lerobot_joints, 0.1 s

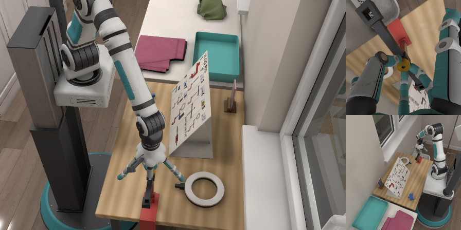R joints 52 23 115 0 42 -143, 354 -373 997, 0 0 -100, -3 100 0, 23, tips 0 -19 146, 103 -34 137, 13 15 146, -9 17 147, -107 -35 135. Torso joints 744. Base. Camera 406 -1100 2045, 1 69 -72, 100 3 4
{"j1.pos": 51.8, "j2.pos": 22.5, "j3.pos": 115.0, "j4.pos": 0.2, "j5.pos": 42.3, "j6.pos": -143.5, "grip.pos": 14, "thumb_x.pos": 0.0, "thumb_y.pos": -18.6, "thumb_z.pos": 146.1, "index_x.pos": 103.4, "index_y.pos": -33.7, "index_z.pos": 137.3, "middle_x.pos": 12.5, "middle_y.pos": 14.8, "middle_z.pos": 146.1, "ring_x.pos": -9.3, "ring_y.pos": 17.5, "ring_z.pos": 146.7, "little_x.pos": -106.7, "little_y.pos": -34.7, "little_z.pos": 134.6, "t1.pos": 743.5, "forward.pos": 0.0, "left.pos": 0.0, "turn_left.pos": 0.0}

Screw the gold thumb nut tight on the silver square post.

{"j1.pos": 51.8, "j2.pos": 22.5, "j3.pos": 115.0, "j4.pos": 0.1, "j5.pos": 42.4, "j6.pos": -116.3, "grip.pos": 5, "thumb_x.pos": 0.0, "thumb_y.pos": 8.4, "thumb_z.pos": 127.0, "index_x.pos": 101.0, "index_y.pos": -32.7, "index_z.pos": 139.3, "middle_x.pos": -4.7, "middle_y.pos": -4.7, "middle_z.pos": 130.2, "ring_x.pos": 3.6, "ring_y.pos": -6.0, "ring_z.pos": 129.7, "little_x.pos": -100.8, "little_y.pos": -32.7, "little_z.pos": 139.5, "t1.pos": 743.7, "forward.pos": 0.1, "left.pos": -0.1, "turn_left.pos": 0.0}
